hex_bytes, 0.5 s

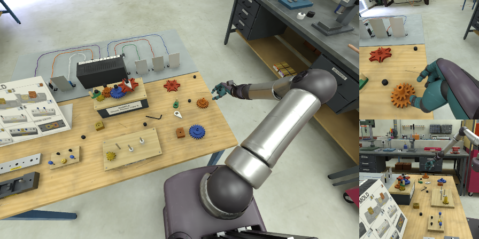R 205 745 645, -62 79 0, 1 1 100, 20, tips 15 22 124, 16 71 125, 6 43 74, -10 40 66, -22 39 60. Base. Camera 837, 0 85 53, 100 0 0

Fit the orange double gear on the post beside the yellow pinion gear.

7DF803820800800800CB1800800800800800800800800800800800800800800800800800800
